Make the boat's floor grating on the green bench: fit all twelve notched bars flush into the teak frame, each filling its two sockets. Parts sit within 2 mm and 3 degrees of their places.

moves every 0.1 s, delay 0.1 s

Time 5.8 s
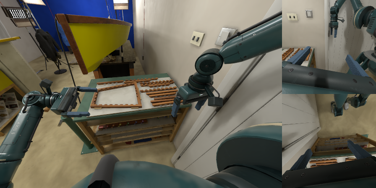C540 R551583318500600501404500471110e594481278 L452572323600507504503521402110e401597251 E483540

hold
B502499503
B507496511
B514492523
B521489535
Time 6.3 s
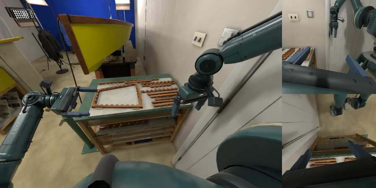C540 R551583318500600501404500471110e594481277 L452572323600506504503521402110e401597251 E483540

B528486545
B535483554
B540481563
B544479570
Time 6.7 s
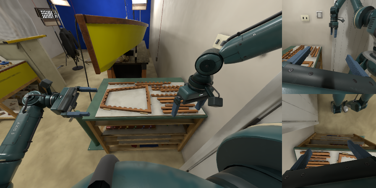C540 R551583318500600501404500471110e595481274 L452572323600507504503521402110e401597251 E483540

B546478573
B548477577
B549477578
B550477578
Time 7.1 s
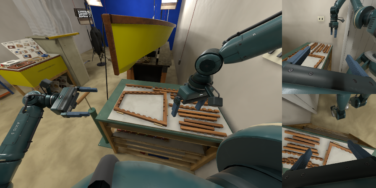C540 R551583318500600501404500471110e595481273 L452572323600507504503521402110e401597251 E483540

B549478577
B546479573
B542480567
B538481561
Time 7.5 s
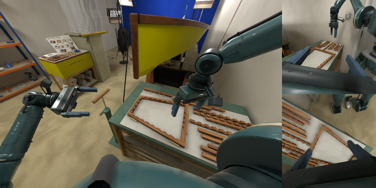C540 R551583318500600501404500471110e595481273 L452572323600507504503521402110e401597251 E483540

B532484552
B527487543
B520490533
B513493522
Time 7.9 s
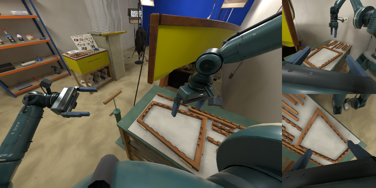C540 R551583318500600501404500471110e595480275 L452572323600507504503521402110e401597250 E483540

B505497510
hold
hold
hold
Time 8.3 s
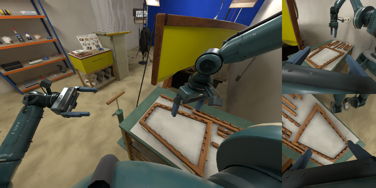C540 R551583318500600501404500471110e594481278 L452572323600507504503521402110e401597251 E483540

hold
hold
hold
E499500
E486501
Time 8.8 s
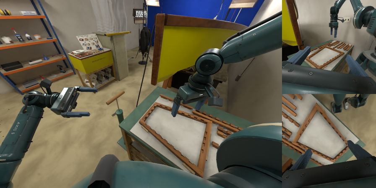C540 R551583318500600501404500471110e594481278 L452572323600507504503521402110e401597251 E483540

E458504
E425507
E398509
E388510
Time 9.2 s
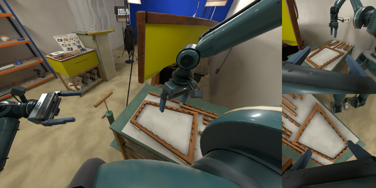C541 R533583326500600501412500453110e583480295 L435572312597507523522521405110e399596231 E472541

E399509
E429506
hold
hold
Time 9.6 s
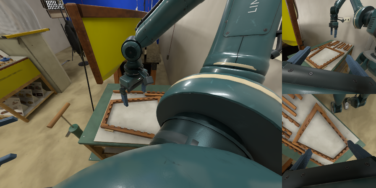C543 R493582330499600501437500422110e552480321 L409571279580507560557521421110e407596190 E449543

hold
hold
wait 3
R500500501
R502500505502497500500
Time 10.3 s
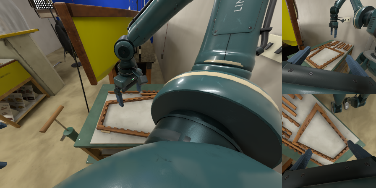C544 R490582330499600501440500420110e549479323 L407571276578507562560521423110e408596187 E447543

R505500511504494500500
R507500518506490501500
R510500525508485501500e511502498
R514500531511481499500e513501496
